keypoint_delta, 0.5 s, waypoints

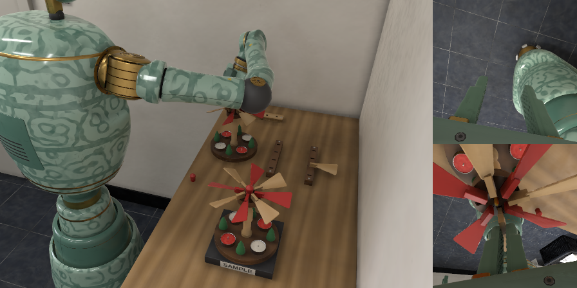R 38 637 1111, -37 91 -21, 46 -3 -89, 6. L -697 832 1257, 0 100 0, 97 0 -25, 44. Base. Camera 1631, 0 59 81, 100 0 0

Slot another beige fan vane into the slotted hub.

R501513501503499494498500505 L500500500 B500500500
